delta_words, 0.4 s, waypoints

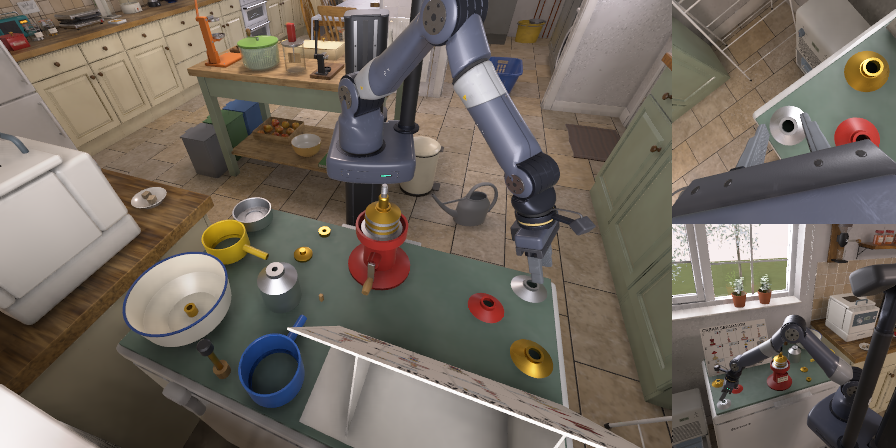R 419 556 417, 32 90 -29, -67 0 -74, 47. Base. Camera 645, -3 69 72, 100 5 0

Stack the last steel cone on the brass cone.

R right 1 down 26 tipaway 0 close 5
